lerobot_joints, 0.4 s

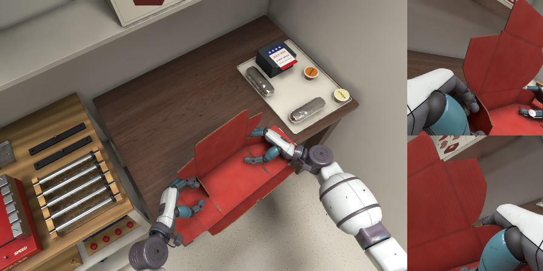R joints 3 13 10 86 103 -46 -40, 590 -233 771, 33 84 -42, 91 -16 38, 45, tips 31 28 152, 30 94 155, 6 93 154. L joints 5 18 -17 104 61 -43 6, 531 2 803, -4 -78 -62, -98 16 -14, 39, tips 22 -33 152, 29 -90 153, 6 -94 154. Torso joints 557. Base. Camera 263 86 1754, 42 -20 -89, -51 -86 -5
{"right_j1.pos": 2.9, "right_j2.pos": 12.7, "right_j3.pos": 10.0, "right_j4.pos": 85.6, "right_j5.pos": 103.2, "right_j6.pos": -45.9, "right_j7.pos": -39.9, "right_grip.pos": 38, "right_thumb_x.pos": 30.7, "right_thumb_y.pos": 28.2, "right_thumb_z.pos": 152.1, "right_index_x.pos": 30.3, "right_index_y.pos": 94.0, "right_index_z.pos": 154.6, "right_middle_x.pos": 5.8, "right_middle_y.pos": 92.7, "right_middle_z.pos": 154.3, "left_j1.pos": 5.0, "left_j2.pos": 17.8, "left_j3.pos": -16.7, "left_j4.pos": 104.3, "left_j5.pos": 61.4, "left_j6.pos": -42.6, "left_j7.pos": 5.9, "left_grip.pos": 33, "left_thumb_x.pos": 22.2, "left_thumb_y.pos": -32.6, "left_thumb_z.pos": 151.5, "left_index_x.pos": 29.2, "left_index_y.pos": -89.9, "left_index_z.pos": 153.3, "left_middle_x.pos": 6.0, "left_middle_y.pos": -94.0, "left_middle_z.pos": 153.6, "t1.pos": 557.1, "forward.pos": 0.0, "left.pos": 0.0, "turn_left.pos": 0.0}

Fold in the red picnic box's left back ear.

{"right_j1.pos": 3.0, "right_j2.pos": 12.2, "right_j3.pos": 10.2, "right_j4.pos": 85.2, "right_j5.pos": 103.4, "right_j6.pos": -45.8, "right_j7.pos": -41.1, "right_grip.pos": 43, "right_thumb_x.pos": 21.5, "right_thumb_y.pos": 22.0, "right_thumb_z.pos": 153.1, "right_index_x.pos": 30.2, "right_index_y.pos": 93.1, "right_index_z.pos": 154.6, "right_middle_x.pos": 5.8, "right_middle_y.pos": 92.2, "right_middle_z.pos": 154.2, "left_j1.pos": 6.5, "left_j2.pos": 22.9, "left_j3.pos": -24.0, "left_j4.pos": 104.5, "left_j5.pos": 61.2, "left_j6.pos": -33.1, "left_j7.pos": 12.6, "left_grip.pos": 44, "left_thumb_x.pos": 21.4, "left_thumb_y.pos": -21.9, "left_thumb_z.pos": 153.2, "left_index_x.pos": 30.2, "left_index_y.pos": -96.5, "left_index_z.pos": 155.3, "left_middle_x.pos": 6.0, "left_middle_y.pos": -94.0, "left_middle_z.pos": 154.4, "t1.pos": 556.6, "forward.pos": -0.1, "left.pos": -0.1, "turn_left.pos": 0.0}
